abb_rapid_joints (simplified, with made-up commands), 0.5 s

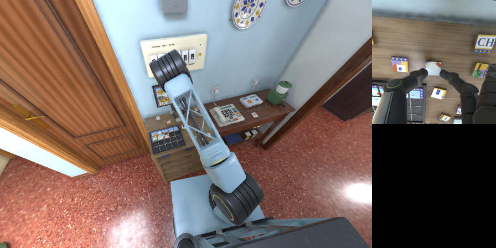R joints -25 53 -24 93 30 41 68, 773 116 52, 0 0 -100, 16 -99 -1, 28, tips 0 -27 176, 30 124 157, 0 24 178, -30 125 157. Torso joints 549. Camera 15 189 894, 61 -12 -78, -19 -98 0
MoveAbsJ [-25.4,53.3,-23.7,92.7,30.1,40.7,67.7], v10, fine, tool0;
g_MoveTo 27.6;
Set_thumb [0.0,-26.8,175.5];
Set_index [30.3,124.2,157.5];
Set_middle [0.0,24.1,178.0];
Set_ring [-30.3,125.0,156.7];
Set_torso [548.6];

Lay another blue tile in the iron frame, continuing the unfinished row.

MoveAbsJ [-25.0,54.8,-22.8,93.0,31.0,38.7,67.5], v50, fine, tool0;
g_MoveTo 27.9;
Set_thumb [0.0,-26.6,175.4];
Set_index [30.3,123.8,158.0];
Set_middle [0.0,23.8,177.7];
Set_ring [-30.3,124.2,156.8];
